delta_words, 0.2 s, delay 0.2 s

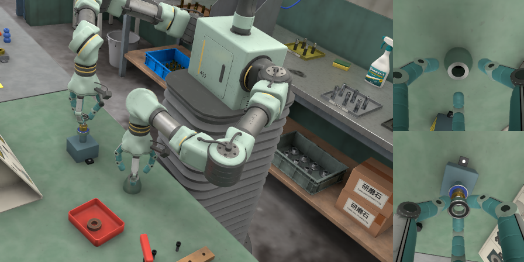R -220 728 1105, 0 100 0, -90 0 -43, 26, tips 0 -20 146, 19 10 146, -18 10 146. L -42 810 973, 0 100 0, 7 0 -100, 63, tips 0 39 147, 34 -20 147, -34 -20 147. Base. Camera 874, 10 54 83, 98 -18 0

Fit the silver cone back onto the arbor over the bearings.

R down 18 close 15t499521489i477486486m524483484 L left 1 down 45 close 1t500498500i498501500m502501500 B500500500
